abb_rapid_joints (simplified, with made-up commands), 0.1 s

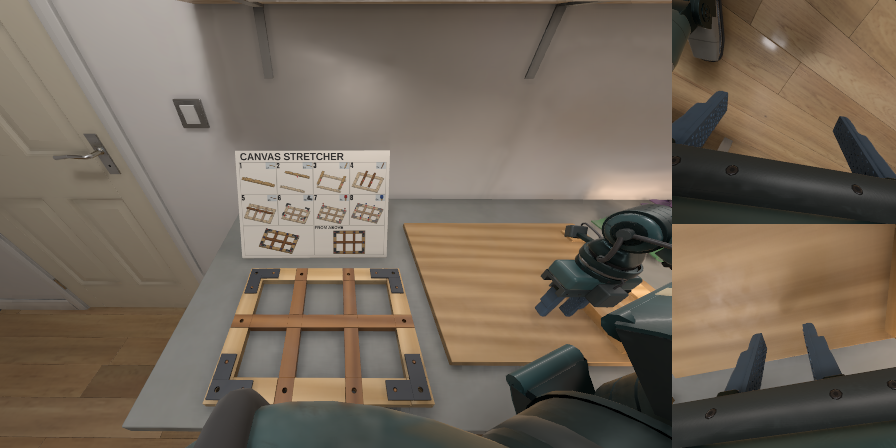R joints 93 122 -102 121 -96 83 20, 198 -524 919, 0 0 -100, -34 -94 0, 39. L joints -15 31 -55 40 -145 8 -153, 20 369 402, 1 -1 -100, -1 100 -1, 110. Torso joints 404. Base. Head -20 39. Camera 110 -29 1342, 73 -27 -63, -34 -94 0
T_ROB_R: MoveAbsJ [93.1,122.3,-101.9,121.1,-96.1,83.1,19.6], v10, fine, tool0;
T_ROB_R: g_MoveTo 39.0;
T_ROB_L: MoveAbsJ [-14.6,30.6,-54.9,40.1,-145.4,7.6,-153.5], v10, fine, tool0;
T_ROB_L: g_MoveTo 110.0;
Set_torso [403.6];
Set_base [0.0,0.0,0.0];
Set_head [-20.0,39.2];

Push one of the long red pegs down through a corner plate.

T_ROB_R: MoveAbsJ [92.6,126.5,-100.4,114.7,-95.1,83.2,8.8], v300, fine, tool0;
T_ROB_L: MoveAbsJ [-15.2,30.9,-54.0,41.0,-146.2,8.0,-153.4], v40, fine, tool0;
Set_torso [402.3];
Set_base [0.0,-0.1,0.0];
Set_head [-19.9,39.3];
